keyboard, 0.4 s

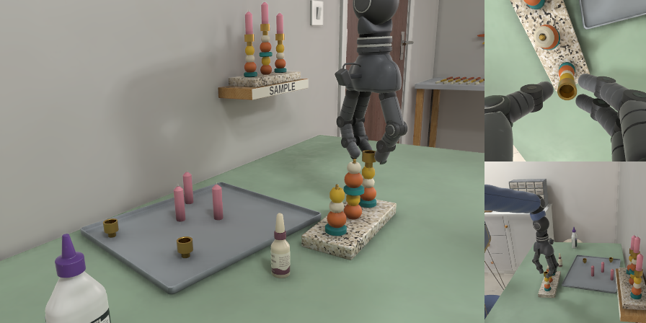R 236 206 782, 1 100 0, -45 1 89, 31, tips 0 -28 176, 15 26 178, -15 26 178. Base. Camera 343, -1 27 96, 100 4 0

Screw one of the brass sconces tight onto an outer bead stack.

> f1 s1 e1 x14 thumb 0 6 0 index 0 -5 0 middle 0 -4 0
